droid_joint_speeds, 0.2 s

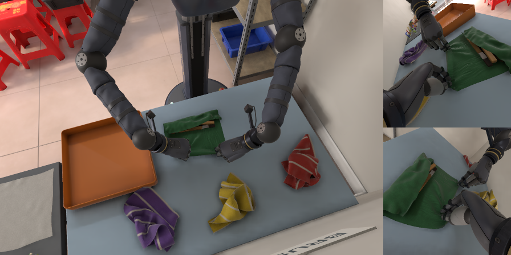R joints 39 46 -57 76 95 -59 -71, 512 -241 19, 0 -1 -100, 17 99 -1, 0, tips 15 39 126, 24 52 126, 6 50 127, -10 40 64, -21 39 58. L joints 59 -2 -78 33 102 -59 -68, 561 -71 21, -13 0 -99, -1 100 0, 0, tips 20 -53 122, 23 -69 125, 6 -55 124, -10 -43 56, -22 -42 50. Torso joints 765. Base. Camera 829 -262 847, -44 10 -89, 28 96 -3

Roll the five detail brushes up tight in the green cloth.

[0.00, 0.00, 0.00, 0.00, 0.00, 0.00, 0.00, 1.00, 0.000, 0.006, -0.003, 0.000, 0.000, 0.000, 0.000, 0.000, 0.000, -0.002, 0.001, -0.009, 0.002, 0.003, -0.006, 0.00, 0.00, 0.00, 0.00, 0.00, 0.00, 0.00, 1.00, 0.000, 0.000, 0.000, 0.000, 0.000, 0.000, 0.000, 0.000, 0.000, 0.000, 0.000, 0.000, 0.000, 0.000, 0.000, 0.000, 0.000, 0.000, 0.00]
